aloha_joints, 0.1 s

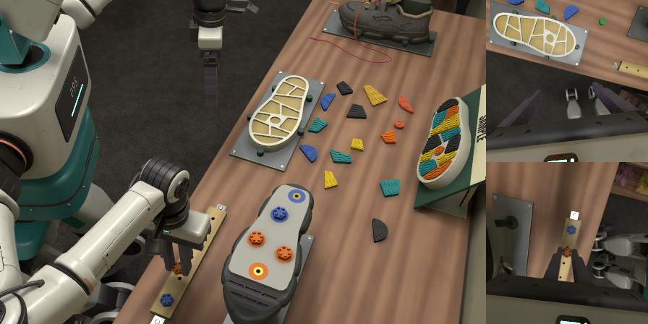R joints 111 67 -102 125 -79 91 -13, 360 -273 63, 0 0 -100, -95 33 0, 24. L joints 119 35 -94 100 -64 98 -114, 418 137 185, 0 0 -100, 0 -100 0, 128. Torso joints 242. Base. Camera 463 -767 897, 2 68 -74, 100 -1 2
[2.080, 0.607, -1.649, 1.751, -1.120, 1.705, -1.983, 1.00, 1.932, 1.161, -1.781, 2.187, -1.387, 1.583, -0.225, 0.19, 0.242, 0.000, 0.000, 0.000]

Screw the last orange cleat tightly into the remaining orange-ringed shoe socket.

[2.080, 0.607, -1.649, 1.751, -1.120, 1.705, -1.983, 1.00, 2.006, 1.137, -1.682, 2.125, -1.265, 1.710, -0.517, 0.12, 0.242, 0.000, 0.000, 0.000]
